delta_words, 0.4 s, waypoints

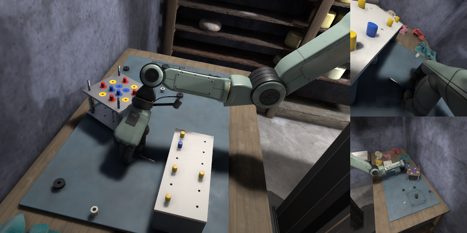R -58 602 482, 0 100 0, -43 0 -90, 1, tips 22 40 130, 25 67 132, 8 53 89, -13 48 79. Base. Camera 1493, 8 66 75, 99 -12 0

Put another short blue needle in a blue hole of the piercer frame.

R up 2 close 1t500505497i501496497m500500495r500500495
